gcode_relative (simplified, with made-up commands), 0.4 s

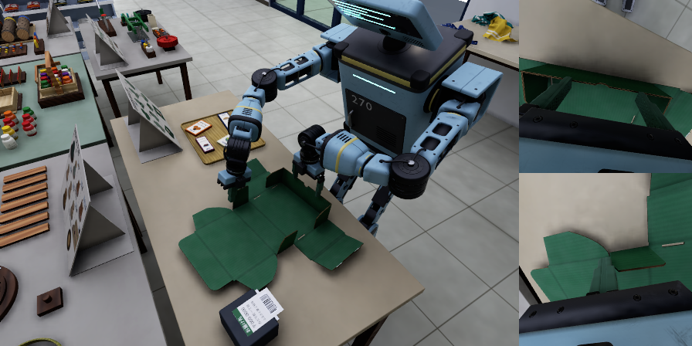R 666 -134 68, 22 0 -98, -98 -1 -22, 0. L 421 -3 91, -1 0 -100, 1 100 0, 110. Base. Camera 1051 527 888, -45 -58 -68, -79 62 -1

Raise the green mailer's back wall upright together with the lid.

T1 G91 G1 X-35.8 Y0.3 Z23.9 A0.1 B-1.5 C-0.1 S0.0
T2 G91 G1 X0.0 Y0.0 Z0.0 A0.0 B0.0 C0.0 S110.0
